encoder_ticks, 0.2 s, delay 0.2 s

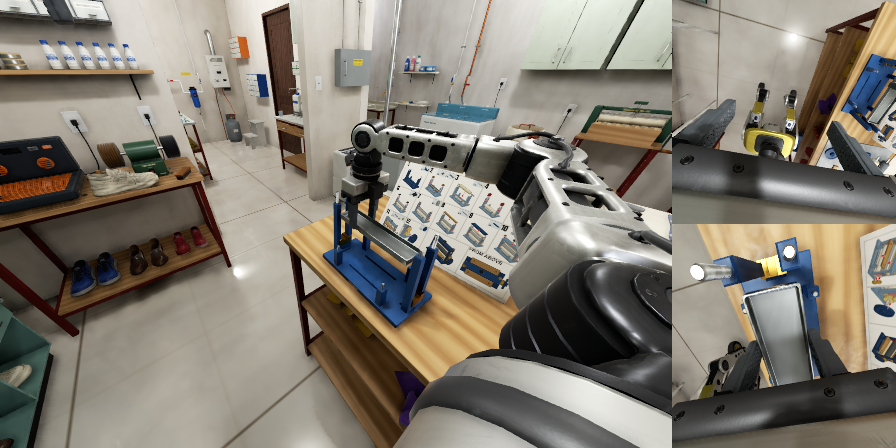R joints 97 72 -94 90 92 -93 22, 440 -427 169, 0 0 -100, -6 -100 0, 56. L joints 149 -5 -124 41 -25 115 -138, 404 16 531, 0 0 -100, 0 -100 0, 110. Torso joints 459. Base. Head -40 34. Camera 108 -57 491, 63 -53 -56, -64 -77 0
3147,2866,982,3077,3094,995,2295,56,3749,1989,636,2511,1768,3356,478,110,459,0,0,2048,1593,2439

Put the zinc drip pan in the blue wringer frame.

3071,2860,921,3070,3072,1127,2294,52,3750,1991,637,2516,1768,3353,479,110,460,0,0,2048,1594,2439
